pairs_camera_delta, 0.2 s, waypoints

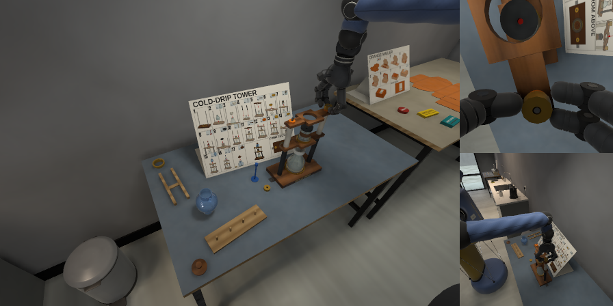R 387 -177 844, 1 73 68, -19 -67 72, 27, tips 0 -25 158, 15 23 160, -15 25 160. Base. Head -10 43. Camera 776, 0 -73 -69

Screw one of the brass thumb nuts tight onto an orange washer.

position x=+1 y=-1 z=-1 rotation rx=-0.2 ry=-17.4 rz=-15.9 grip=-1 thumb thumb_x=+0 thumb_y=+1 thumb_z=+0 index index_x=+0 index_y=+1 index_z=+0 middle middle_x=+0 middle_y=-1 middle_z=+0 | base forward=+0 left=+0 turn_left=+0.0
